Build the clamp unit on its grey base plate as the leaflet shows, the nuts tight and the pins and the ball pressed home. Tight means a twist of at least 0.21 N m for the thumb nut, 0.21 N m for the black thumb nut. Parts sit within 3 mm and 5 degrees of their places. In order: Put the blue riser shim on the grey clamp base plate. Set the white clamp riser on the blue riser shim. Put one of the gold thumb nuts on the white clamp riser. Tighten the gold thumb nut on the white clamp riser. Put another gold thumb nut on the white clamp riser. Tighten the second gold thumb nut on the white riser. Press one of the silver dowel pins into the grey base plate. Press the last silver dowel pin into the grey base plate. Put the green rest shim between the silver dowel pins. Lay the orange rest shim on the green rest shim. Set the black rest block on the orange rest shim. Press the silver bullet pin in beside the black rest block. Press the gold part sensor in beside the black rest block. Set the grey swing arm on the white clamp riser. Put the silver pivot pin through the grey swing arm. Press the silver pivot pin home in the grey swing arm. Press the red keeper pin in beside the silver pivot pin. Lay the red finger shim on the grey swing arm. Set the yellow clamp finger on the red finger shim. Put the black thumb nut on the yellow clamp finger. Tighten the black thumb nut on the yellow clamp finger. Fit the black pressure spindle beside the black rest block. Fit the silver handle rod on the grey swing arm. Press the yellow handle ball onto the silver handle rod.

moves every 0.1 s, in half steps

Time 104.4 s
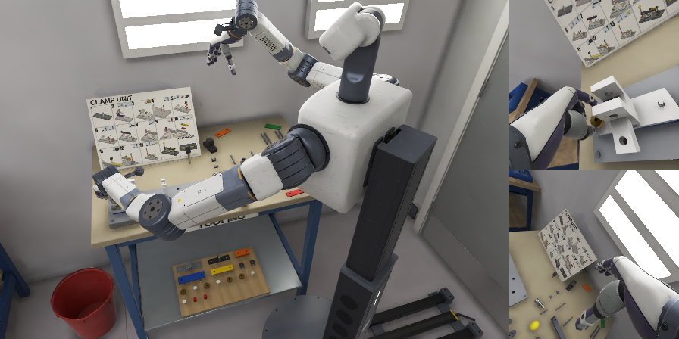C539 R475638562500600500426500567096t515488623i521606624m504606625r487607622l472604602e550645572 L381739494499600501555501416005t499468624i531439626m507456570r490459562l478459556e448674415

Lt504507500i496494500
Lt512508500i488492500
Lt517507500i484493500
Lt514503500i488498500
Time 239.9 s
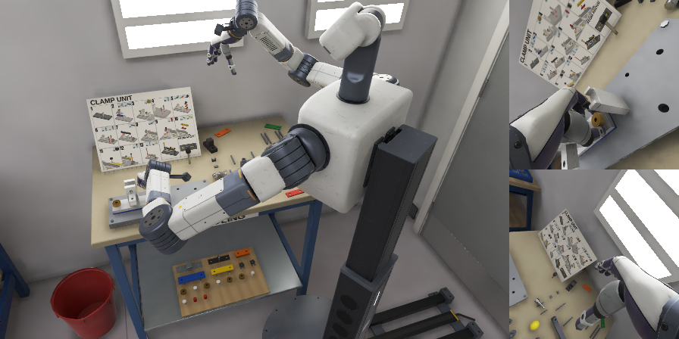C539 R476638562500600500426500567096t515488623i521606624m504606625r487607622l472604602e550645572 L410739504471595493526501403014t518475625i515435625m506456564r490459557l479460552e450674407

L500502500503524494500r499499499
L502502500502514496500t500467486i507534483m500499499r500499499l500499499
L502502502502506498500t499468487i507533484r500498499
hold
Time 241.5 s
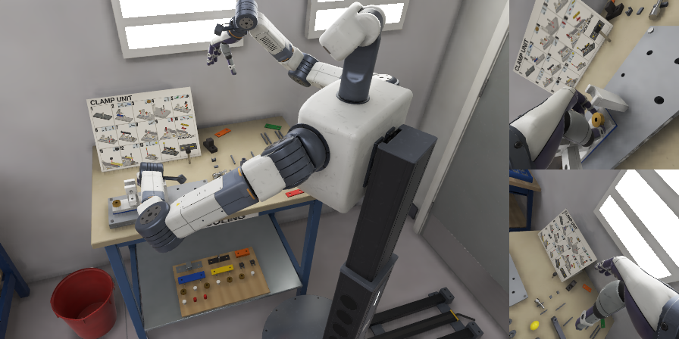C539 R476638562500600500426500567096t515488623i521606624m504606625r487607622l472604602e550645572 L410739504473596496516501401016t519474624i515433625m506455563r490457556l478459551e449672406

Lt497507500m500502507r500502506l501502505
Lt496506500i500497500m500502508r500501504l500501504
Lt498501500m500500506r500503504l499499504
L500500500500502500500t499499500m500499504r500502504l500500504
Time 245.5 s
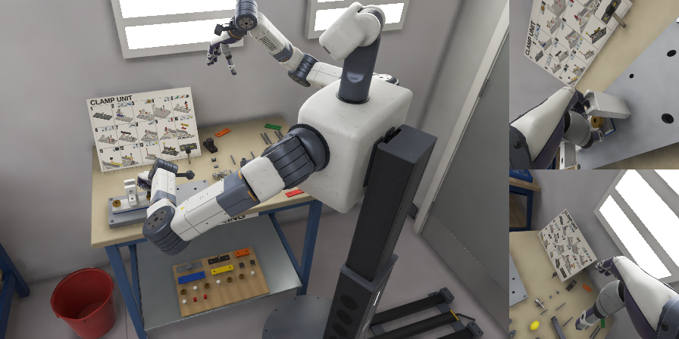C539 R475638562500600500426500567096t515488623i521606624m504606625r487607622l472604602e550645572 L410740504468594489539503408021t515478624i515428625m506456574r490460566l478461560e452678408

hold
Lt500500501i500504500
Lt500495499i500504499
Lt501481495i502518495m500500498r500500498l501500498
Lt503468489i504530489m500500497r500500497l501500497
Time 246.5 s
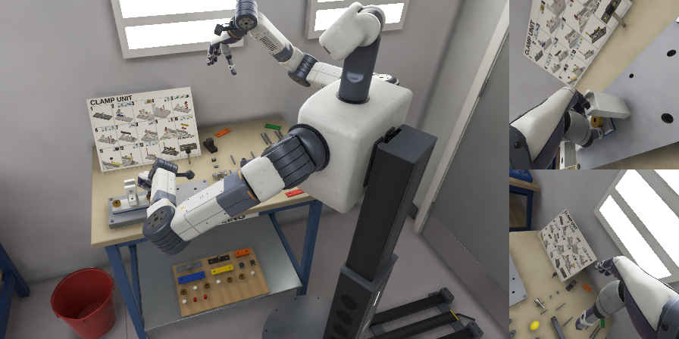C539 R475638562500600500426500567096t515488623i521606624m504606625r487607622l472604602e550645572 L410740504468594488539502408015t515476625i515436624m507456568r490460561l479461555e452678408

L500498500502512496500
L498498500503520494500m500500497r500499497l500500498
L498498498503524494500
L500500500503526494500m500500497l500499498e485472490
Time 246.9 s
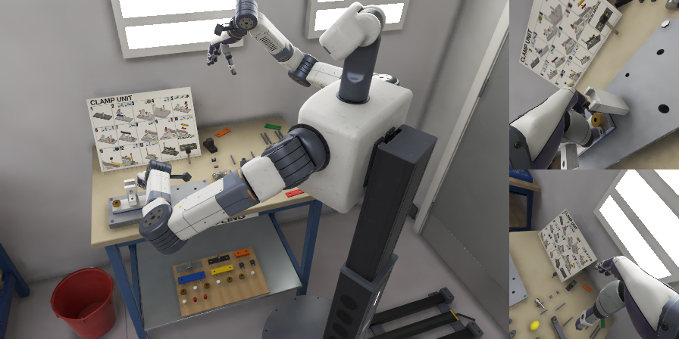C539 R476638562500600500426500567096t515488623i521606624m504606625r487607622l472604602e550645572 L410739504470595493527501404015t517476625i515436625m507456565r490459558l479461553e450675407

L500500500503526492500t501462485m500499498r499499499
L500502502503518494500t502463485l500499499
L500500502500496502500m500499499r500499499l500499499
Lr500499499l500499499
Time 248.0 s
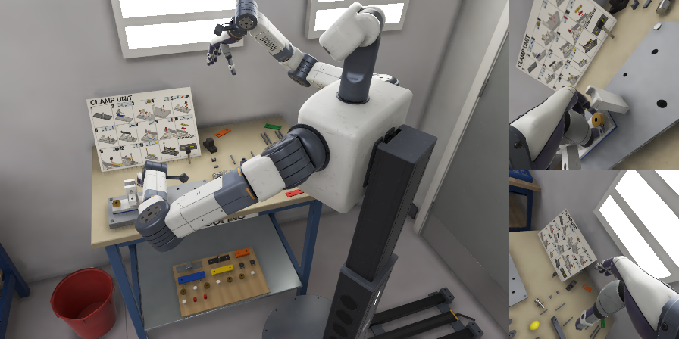C539 R475638562500600500426500567096t515488623i521606624m504606625r487607622l472604602e550645572 L410739504471596494522501402014t518474624i515435625m507455563r490457556l478458551e449672406

Lt500505500i500495500m500500501r500501501l500500501
Lt498507500i500492500m500501505r500502504l500500503
Lt498505500i500495500m500502507l500501503
Lt498502500m500502507r500501507l501502505
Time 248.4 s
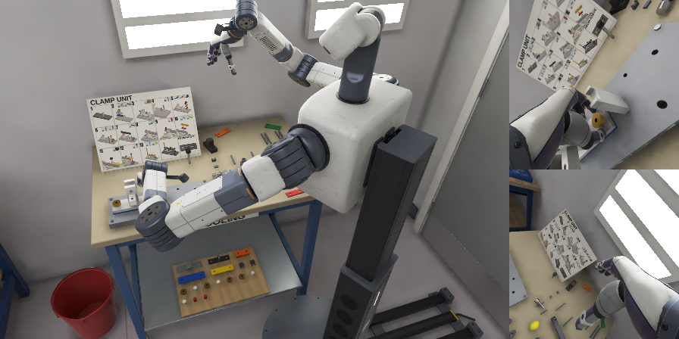C539 R475638562500600500426500567096t515488623i521606624m504606625r487607622l472604602e550645572 L410739504471596494522501402023t516480624i515427625m507456567r490459559l478459553e449672406

Lm499500506r500501505l501501503
L500500498500504498500i500499501r500501504
L500500498500508498500m500499503r500500502l500500502
L498500500500510496500r500500502
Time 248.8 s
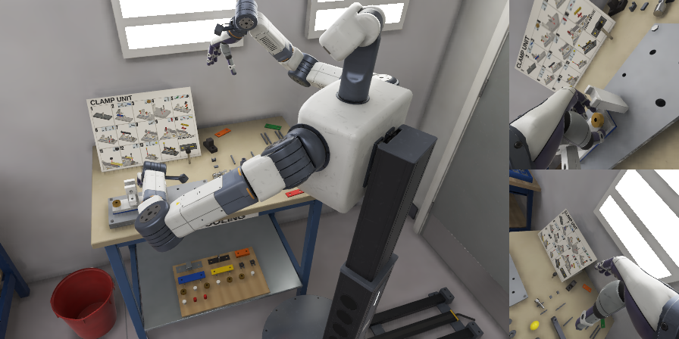C539 R475638562500600500426500567096t515488623i521606624m504606625r487607622l472604602e550645572 L410739504472596495519501402024t516480624i515426626m506457573r490460564l478460557e448672406

L500500500501512494500i500501500m500500501
L500500500501514494500l500500501
L500500500502516496500
L498500498502514496500l501500501
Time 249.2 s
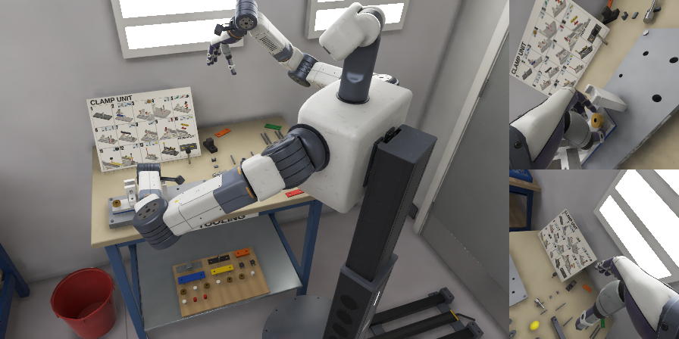C539 R475638562500600500426500567096t515488623i521606624m504606625r487607622l472604602e550645572 L410739504475597498511501401024t516480624i515427626m506457574r490460566l478460558e447670406

L498500498502514496500
L500500500500514496500
L500500500500514496500l500501501
L502500502500510496500
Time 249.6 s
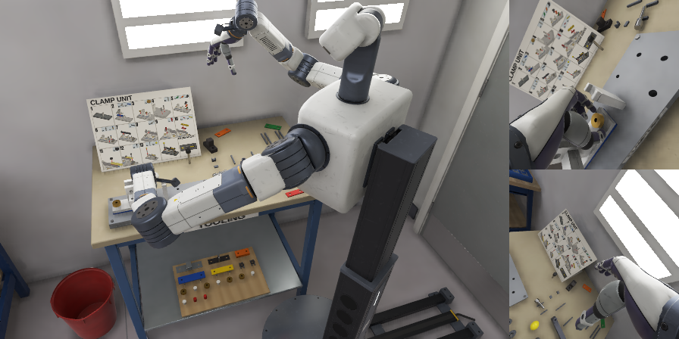C539 R475638562500600500426500567096t515488623i521606624m504606625r487607622l472604602e550645572 L410739504477597502500502400024t516480624i515427626m506457574r490460566l479461559e447668406

L500500500502506498500
hold
hold
hold
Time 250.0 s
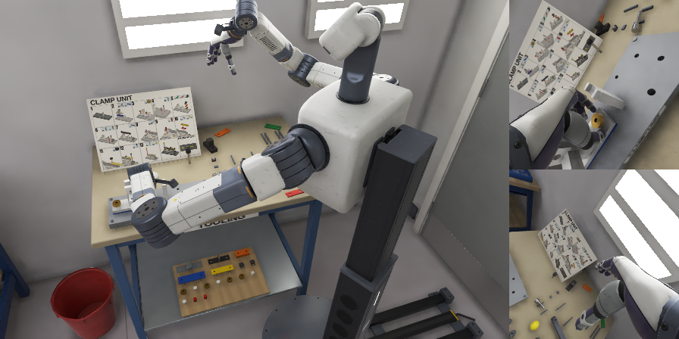C539 R475638562500600500426500567096t515488623i521606624m504606625r487607622l472604602e550645572 L410739504478597503498503400024t516480624i515427626m506457574r490460566l479461560e447668406

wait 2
Li500502500
Lt500495500i501506499m500500499r500500499l500500499
Lt500500501i500501500m500500501r500500501l501500500
L500500500498496500500t500494500i500506499m500500499r500500499l500500499
L500502502498492502500t499499500i499498500m500500501r500500501l500500501
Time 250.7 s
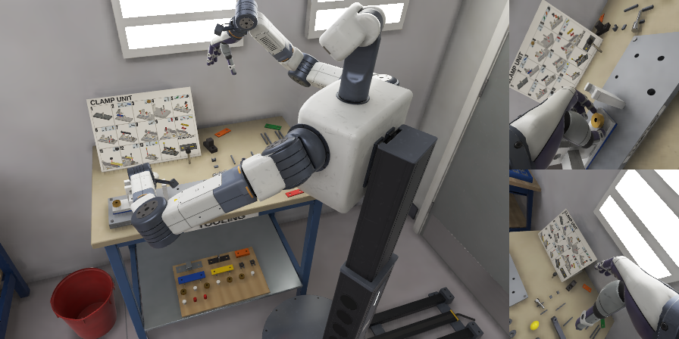C539 R475638562500600500426500567096t515488623i521606624m504606625r487607622l472604602e550645572 L410739504478597503498503400021t516479624i516430625m506457574r490460566l479461559e447668406

L502502502498486504500
L502502502498480504500
L500502500497476506500
L500502500497476506500
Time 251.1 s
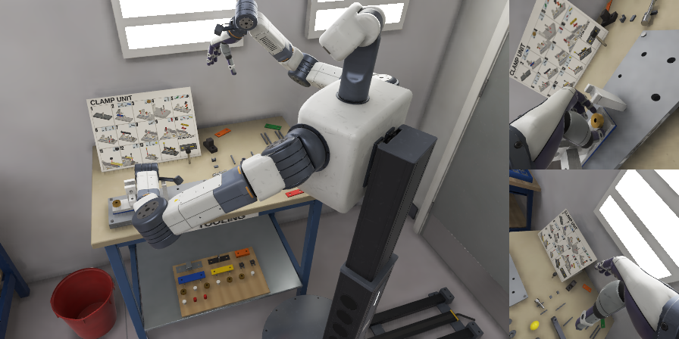C539 R475638562500600500426500567096t515488623i521606624m504606625r487607622l472604602e550645572 L410740504475597498511501401021t514479624i515428625m506457575r490460567l478461560e447669406

L500502500499476508500
L502500502499476508500
L502500502497476508500
L500500502499478508500
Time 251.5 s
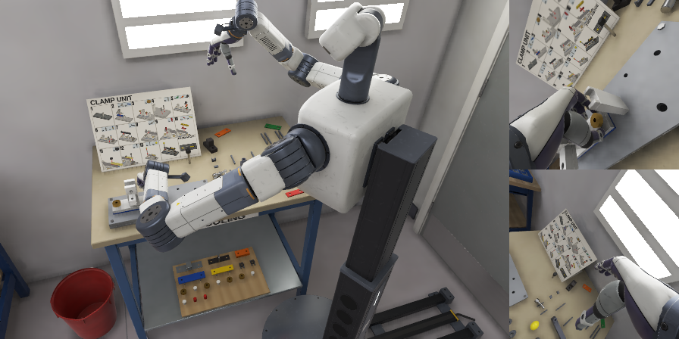C539 R475638562500600500426500567096t515488623i521606624m504606625r487607622l472604602e550645572 L410740504471596492528500404021t515478624i515428625m506457575r490460567l478461560e449673407

L500502500499482506500
L500500500499486506500
L500500502500490504500
L502502500500494502500
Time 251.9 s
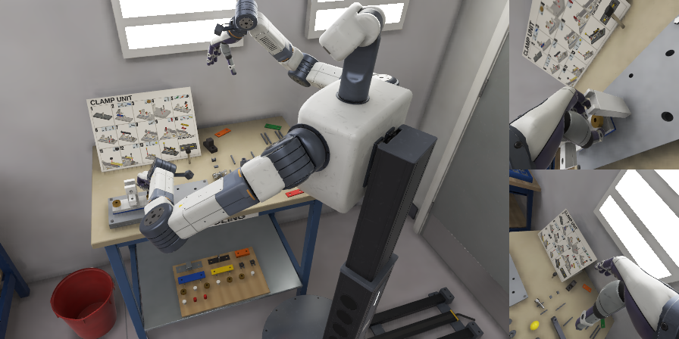C539 R475638562500600500426500567096t515488623i521606624m504606625r487607622l472604602e550645572 L410740504469594489538502408021t515478624i515428625m506457575r490460567l478461560e450676408

hold
L500500500
Lt501500500
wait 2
Lt500495500i500504500
hold
Lt500499500i500504500
Lt501491498i501508498m500500499r500500499l500500499
Lt502478494i503522494m500500497r500500497l501500497
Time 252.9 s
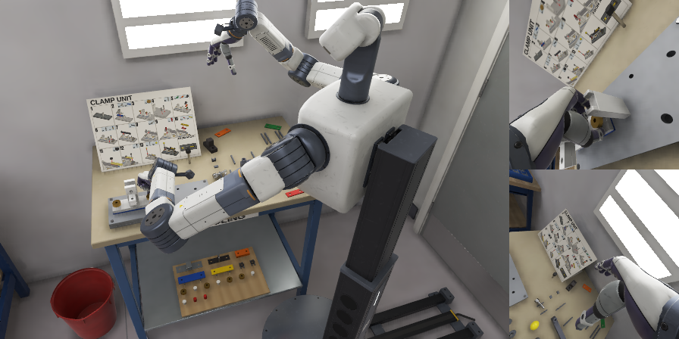C539 R475638562500600500426500567096t515488623i521606624m504606625r487607622l472604602e550645572 L410740504469594488539502408019t515477625i515430626m506457574r490460566l478461560e451676408

Lt503465487i505533487
Lt504463486i506535486m500500497r500500497l501499497
Li505535485m500500497r500500497l501499497
L502502500498500500500m500500497r500500497
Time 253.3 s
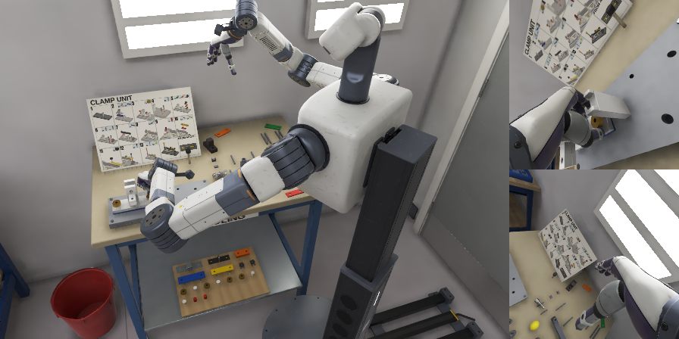C539 R475638562500600500426500567096t515488623i521606624m504606625r487607622l472604602e550645572 L410740504469594489539502408019t514477625i515430625m506457570r490460562l479460556e451676408

Lm500500497r500500497l500500498
Lm500500497r500500497l500500498
L498498498500508498500
L498498498500518496500m500500497r500499497l500499498
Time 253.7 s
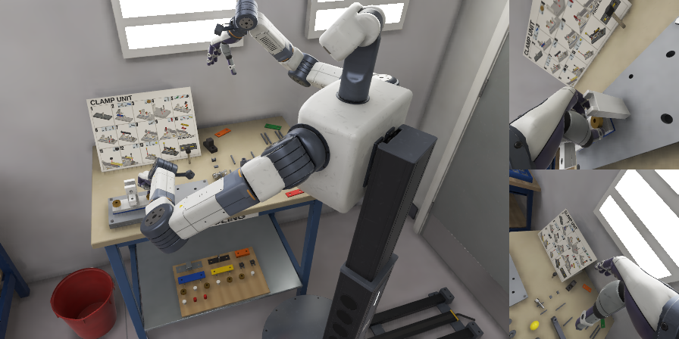C539 R476638562500600500426500567096t515488623i521606624m504606625r487607622l472604602e550645572 L410740504469594489537502407019t515477625i514430625m506457567r490460559l479460553e450676408

L498498498501522494500e487474490
L498500500503524494500i505528488m500499498
L498500500503524494500m500499498r499499499l500499499
L500502500503520494500
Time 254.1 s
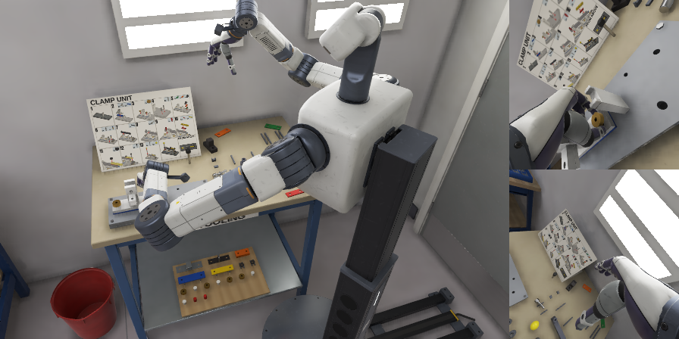C539 R476638562500600500426500567096t515488623i521606624m504606625r487607622l472604602e550645572 L410739504471596494523501403012t518472624i516435625m506456564r490459557l479459552e448671406

Lt501466486i505531486m500499499r500499499
Lt501466486i505533485r500498499
hold
L500500502500500500500
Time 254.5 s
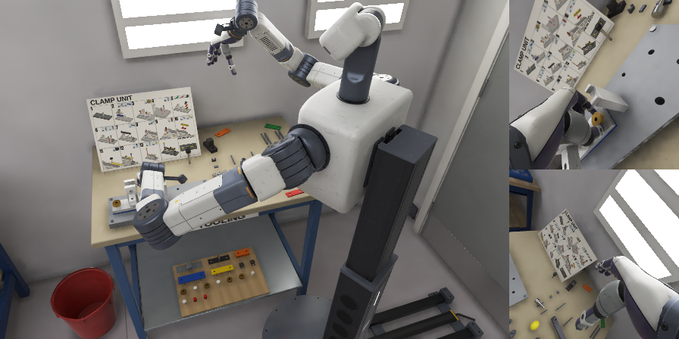C539 R476638562500600500426500567096t515488623i521606624m504606625r487607622l472604602e550645572 L410739504472596496518501402011t519471624i515435625m506455563r490457556l478458551e447670406

hold
hold
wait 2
L502500502502510498500
L502502502504520496500
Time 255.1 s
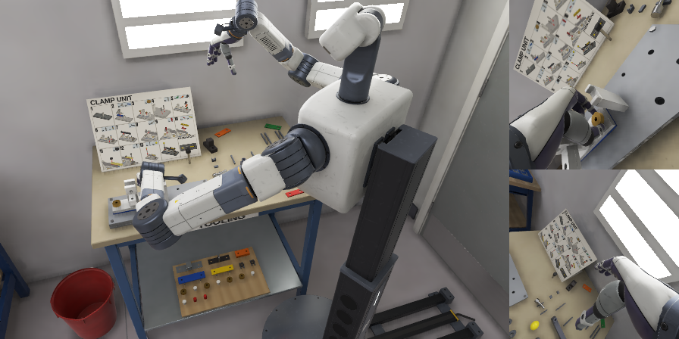C539 R475638562500600500426500567096t515488623i521606624m504606625r487607622l472604602e550645572 L410739504473596496517501401011t519471624i515435625m507455563r490457556l478458551e447669406

L500502502505524494500t500466486i507534484
L502502502503524492500
L502502504501524490500
L502502504501524492500t496468486i507535483
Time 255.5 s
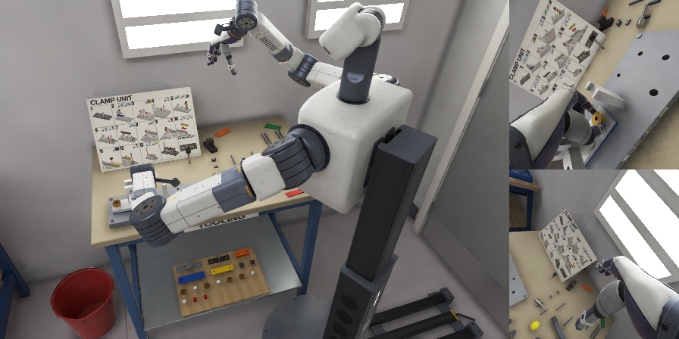C539 R475638562500600500426500567096t515488623i521606624m504606625r487607622l472604602e550645572 L409739504477597502501502400010t522470624i515435625m507455563r490457556l478458551e446667406

hold
L506502505502508498500
L506502505t493468486
hold
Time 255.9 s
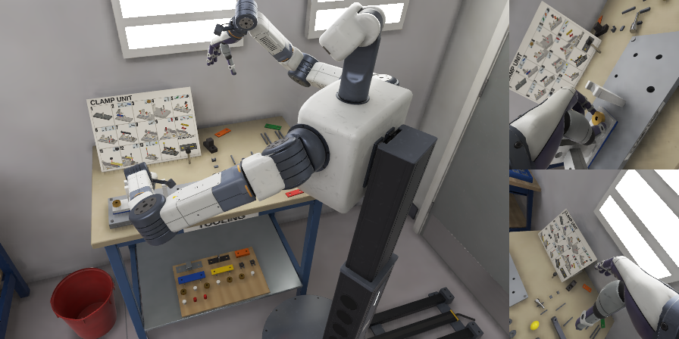C539 R475638562500600500426500567096t515488623i521606624m504606625r487607622l472604602e550645572 L409739504479598503495502400010t523470623i515435625m507455563r490457556l478458551e446667407

hold
L502500502500502500500t495483495i503519494
L500500502500500500500t501500500i500501500
Lt500502500i500498500
L502498502t499504500i500496500
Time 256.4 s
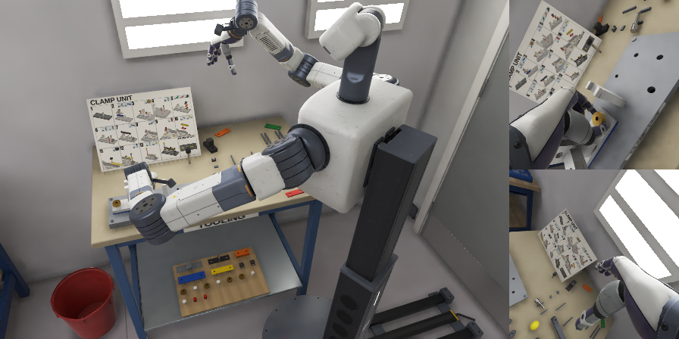C539 R476638562500600500426500567096t515488623i521606624m504606625r487607622l472604602e550645572 L409739504479598503496502400014t524473624i515433625m507455563r490457556l478458551e446666407

L500488500t496509500i500492500m500500502r500501502l500501501
L500474498t493509500i500492500m500501507r500503503l500501504
L501446488502496498500t493507501i500496500m500502507r500501505l500501503
L505424476502492496500t495502501m500501507r500501503l501501505
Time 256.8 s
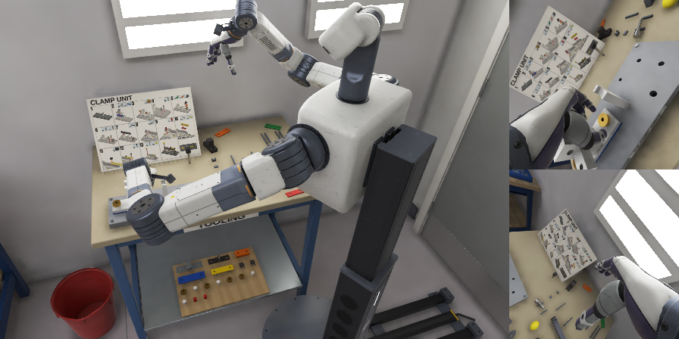C539 R475638562500600500426500567096t515488623i521606624m504606625r487607622l472604602e550645572 L409731503480598504497503400026t517482624i515425625m506457570r490459560l478460554e445664405

L506410462502486496500m500500505r500500502l500500503
L511408453503482494500t499499500r500500502l500500503
L514408445503480492500r500500502e504446432
L515408441501478492500m500500501r500500502
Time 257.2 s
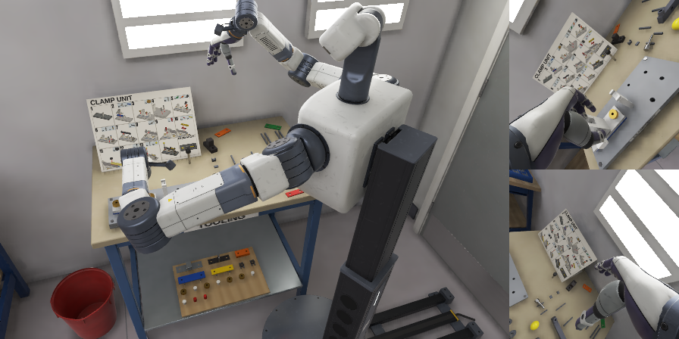C539 R475638562500600500426500567096t515488623i521606624m504606625r487607622l472604602e550645572 L412713493483599503510505401025t516481625i515425625m507456573r490459563l478460558e445655392

L515410439501478492500r500500502l501500501
L513412437501478492500r500500502
L515414437501476492500r500500502
L515410437503476492500l500501501
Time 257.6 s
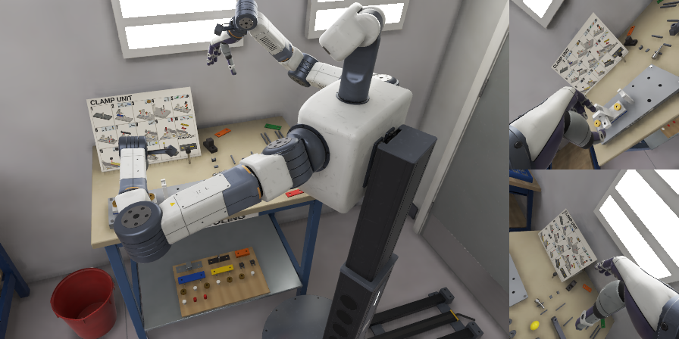C539 R475638562500600500426500567096t515488623i521606624m504606625r487607622l472604602e550645572 L415694480488599502527505404025t515481625i515425625m507457574r490459565l479460559e449645378

L515412437501476490500r500501501
L513414437501478490500
L513414439501478492500
L515412439499476492500
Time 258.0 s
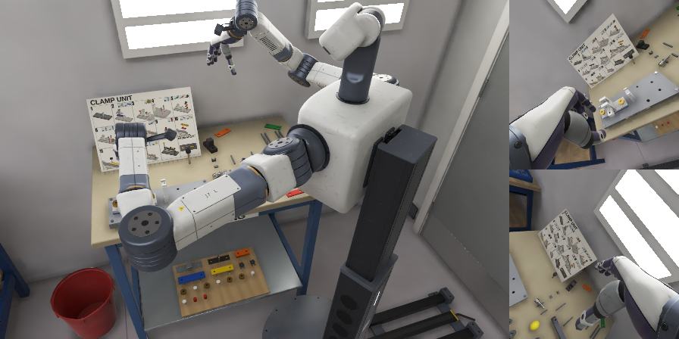C539 R475638562500600500426500567096t515488623i521606624m504606625r487607622l472604602e550645572 L418676467493600502542505409025t515481625i515425625m507457574r490460566l478461560e456637367

L515412439499476492500
L515416441499478492500
L512424445499480494500
L510436451499482494500
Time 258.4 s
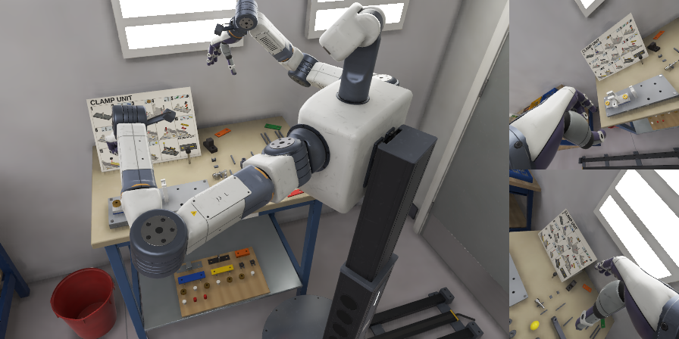C539 R476638562500600500426500567096t515488623i521606624m504606625r487607622l472604602e550645572 L422660455497600501556502417025t515481625i515425625m507457574r490460566l478461560e462631359

L508456463499484494500
L505476472498488496500
L502496484
L501508494
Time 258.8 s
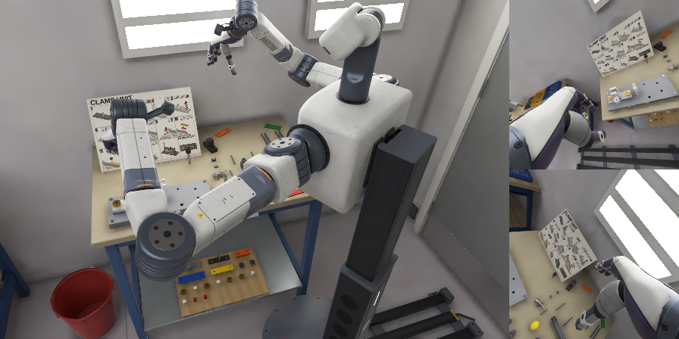C539 R475638562500600500426500567096t515488623i521606624m504606625r487607622l472604602e550645572 L423655450499600500562501421025t515481625i515425625m507457574r490460566l478461560e466629356

hold
hold
L500502500
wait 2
Rm500499500
Ri498500500m500485500r500492501l500499501
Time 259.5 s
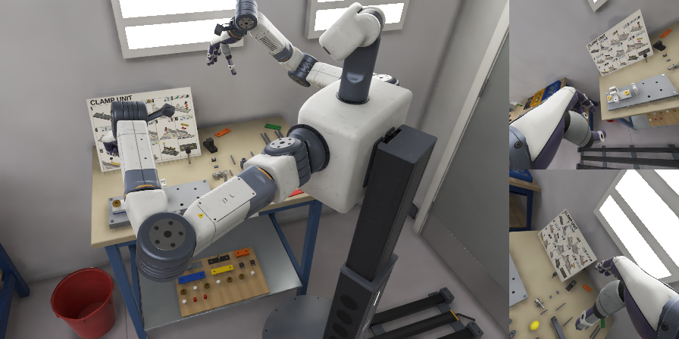C539 R475638562500600500426500567096t515488623i521606624m504606625r487607622l472604602e550645572 L423656450500600500562500421025t515481625i515425625m507457574r490460566l478461560e466629356

Ri496500500m500453485r500462496l502480507
Ri495500500m501445465r502437471l505448498
Rm502460453r502448450l507438471
Ri498500500m502483465r502475452l505460452
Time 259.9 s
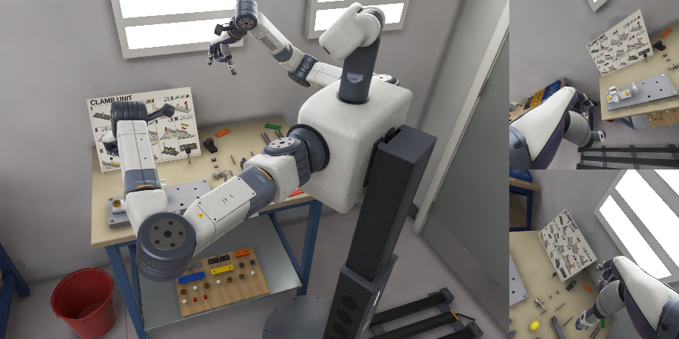C539 R475638562500600500426500567073t515488623i516604624m505548591r489544593l477551599e550645572 L423657450500600500562500421025t515481625i515425625m507457574r490460566l478461560e466629356

Rr501496474l502487463
Rl500502486
Rl501500498
R502494500t500511501i500489501r500500499l500501497
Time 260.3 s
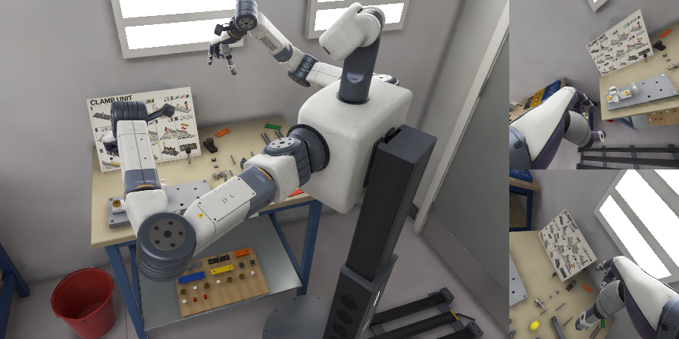C539 R475638562500600500426500567072t515488623i515605624m506543575r490540567l479539563e550645572 L423657450500600500562500421025t515481625i515425625m507457574r490460566l478461560e466629356

R504486500500502500500e505480507
R518498504500508500500t500513500i500487499e524480519
R541530509500518500500t500510496i500487489e549490532
R563560513500526500500t500512490i500485483e568508538
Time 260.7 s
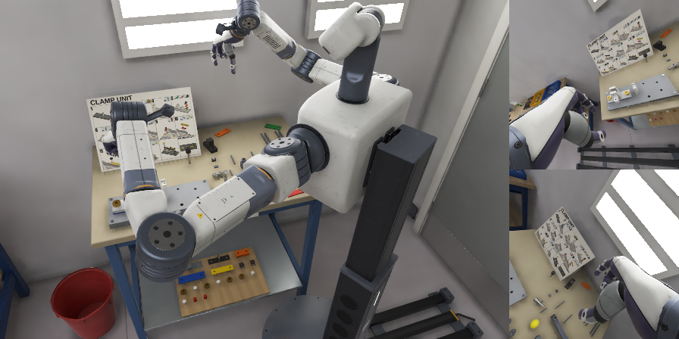C539 R479639562500600500430500571047t515503623i515587622m506543575r490540567l478539560e554642575 L423657450500600500562500421025t515481625i515425625m507457574r490460566l478461560e466629356

R572576518500532500500t501512483i501489485e580514539
R574582518498532500500t501510486i501490493e581516533
R573584516498532500500t501511492i502490499e579520527
R573584514500532498500t500510498i501490500e578518523
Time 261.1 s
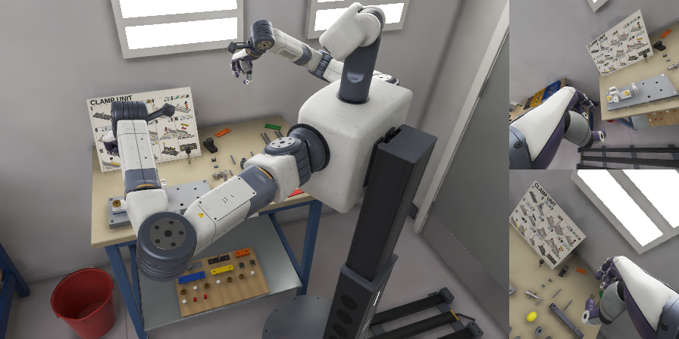C539 R494655566499600500448499585024t517518607i517571608m506543575r490540567l478539560e571646583 L423656450500600500562500421025t515481625i515425625m507457574r490460566l478461560e466629356

R573582514500532498500t501511500i501495500e574512518
R573582514500532498500t500501500i500498499r500500499e573500516
R575582516498532500500t500505497i501492496m500500498r500500498l501500498e577488515
R573582516498532500500t500500499i500499500m500501500r500501500l501500500e573478512
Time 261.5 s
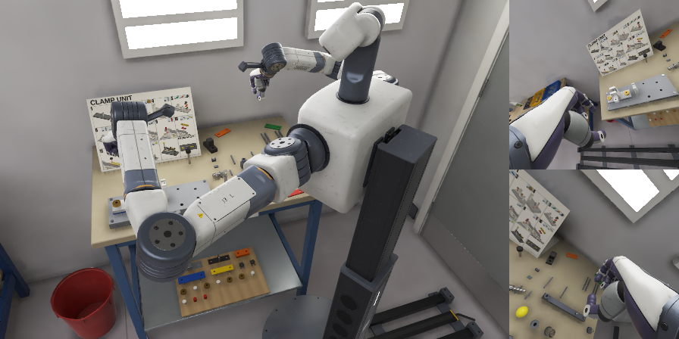C539 R509672569500600500468499595013t517526606i518564607m506543574r490540566l479539559e587646586 L423657450500600500562500421025t515481625i515425625m507457574r490460566l478461560e466629356

R573582516500532500500t501502500e567474510
R573582516500532498500t501504499i501497499m500500499r500501500l500499500e562478507
R575582516500532498500t501512496i502488495m500500497r500500497l500500497e556498500
R573580516500532500500t500500501i500501501m500500501r500499500l500499500e555516496
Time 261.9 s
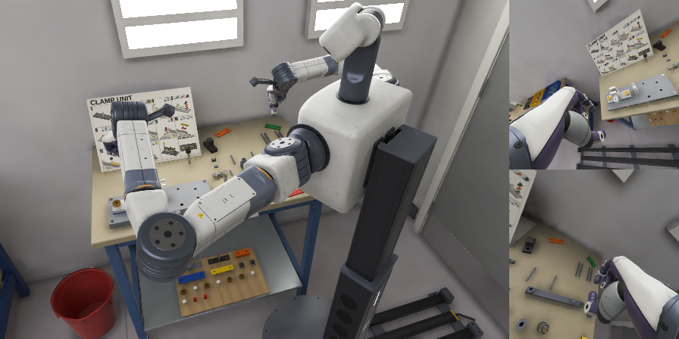C539 R524689573500600501490499600004t518532604i519559605m506544573r490541565l479539559e600643587 L423656450500600500562500421025t515481625i515425625m507457574r490460566l478461560e466629356

R575584514498532500500i499506503m500500502l500500501
R573582516498532500500r500500502
R575582516500532498500
R573582516502532498500
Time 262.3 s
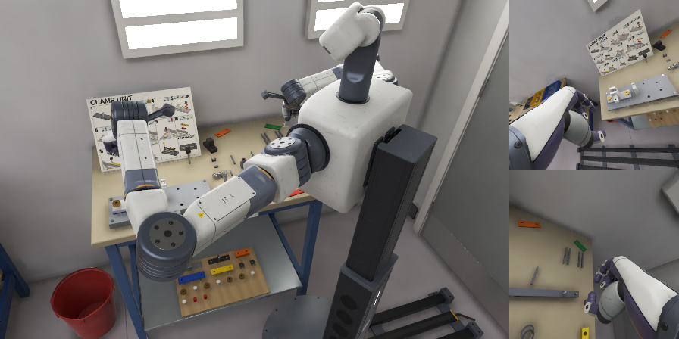C539 R537704575499600500510500599010t518529607i518564608m506544574r490540566l479539559e611649585 L423656450500600500562500421025t515481625i515425625m507457574r490460566l478461560e466629356

R571582514500532500500
R567582514500530500500
R565584513500528500500e534514488
R559584513500526500500
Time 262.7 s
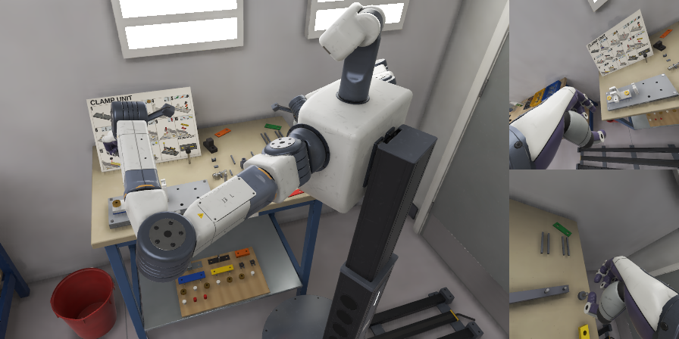C539 R554723579500600500534500594010t518529607i518565608m506544574r490540566l479539560e619653582 L423656450500600500562500421025t515481625i515425625m507457574r490460566l478461560e466629356

R547578511500522500500
R533570508500514498500
R520560504500508498500
R508544501500504500500
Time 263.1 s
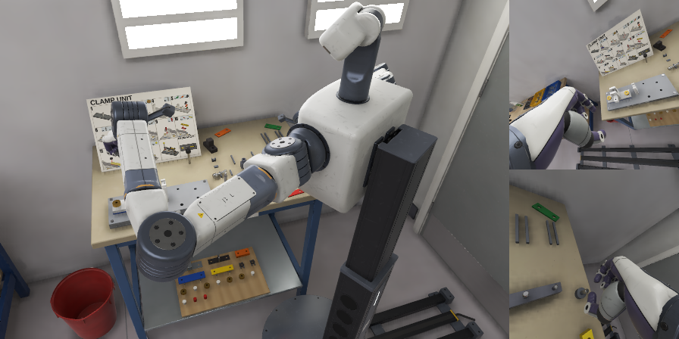C539 R561738581500600500544500590010t518529607i518565608m506544574r490540566l479539560e621657581 L423656450500600500562500421025t515481625i515425625m507457574r490460566l478461560e466629356

R504530498
R500516500
R500506500
hold
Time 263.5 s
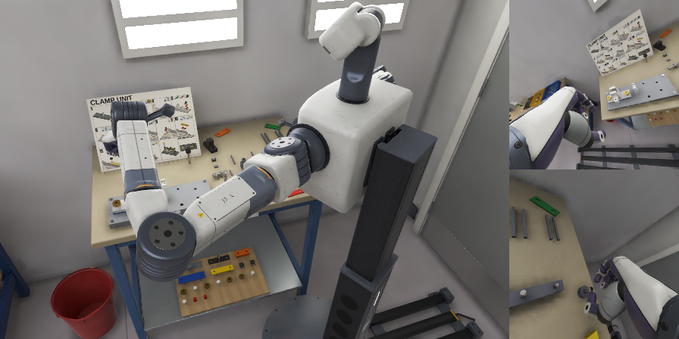C539 R561742580500600500545500589010t518529607i518565608m506544574r490540566l479539560e621659580 L423656450500600500562500421025t515481625i515425625m507457574r490460566l478461560e466629356

hold
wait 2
R500508500
R500516500
R500524500
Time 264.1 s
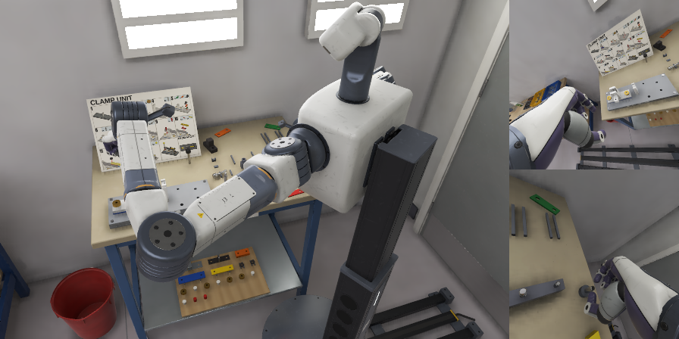C539 R561744580500600500545500589010t518529607i518565608m506544574r490540566l479539560e621660580 L423656450500600500562500421025t515481625i515425625m507457574r490460566l478461560e466629356

R500524502
R500520500
R500514500
R500506500502500502500
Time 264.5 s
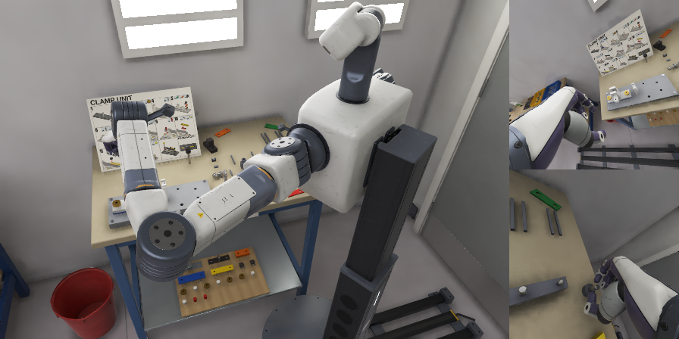C539 R561748581500600500545500589010t518529607i518565608m506544574r490540566l479539560e620662580 L423657450500600500562500421025t515481625i515425625m507457574r490460566l478461560e466629356

R500502500
R502500500500500500500
hold
hold
Rt500505500i500495500
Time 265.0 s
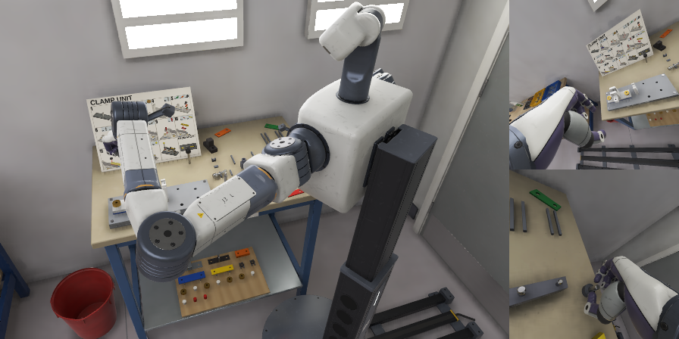C539 R562748581500600500545500589010t518529607i518565608m506544574r490540566l479539560e620662580 L423657450500600500562500421025t515481625i515425625m507457574r490460566l478461560e466629356

hold
Ri501495500
Rt500502500i501495500
Ri501495500
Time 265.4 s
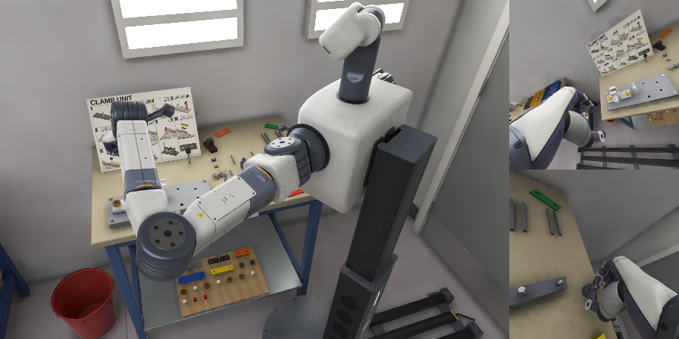C539 R562748581500600500545500589002t518534607i519559608m506544574r490540566l479539560e620662580 L423656450500600500562500421025t515481625i515425625m507457574r490460566l478461560e466629356

Rt500502500i500495500
Rt500499499i500499499
Rt500501498i500498498m500500499r500500499l500500499
Rt501504497i501496497m500500497r500500497l501500497
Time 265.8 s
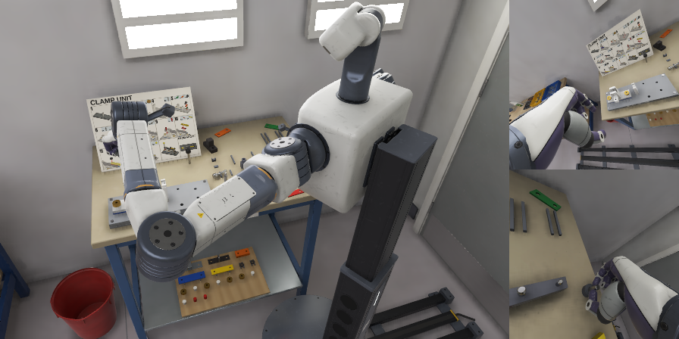C539 R562748581500600500545500589001t518534606i519556607m506544574r490540566l479539559e620662580 L423657450500600500562500421025t515481625i515425625m507457574r490460566l478461560e466629356

hold
Rt501505498i501495498m500500497r500500497l501501497
Rm500500497r500500497l501500497
Rm500500497r500500497l500500498
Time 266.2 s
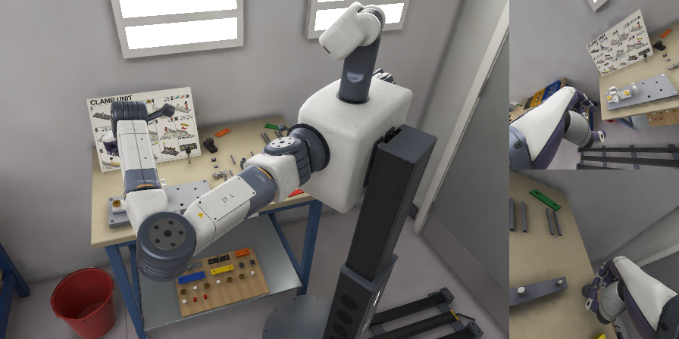C539 R562748581500600500545500589000t518535606i519555608m507544570r490540562l479539555e620662580 L423656450500600500562500421025t515481625i515425625m507457574r490460566l478461560e466629356

Rt500504498m500500497r500500497l500500498
hold
Rm500500497r500501497l500501498
R498498500
R498494498m500500497l500501498
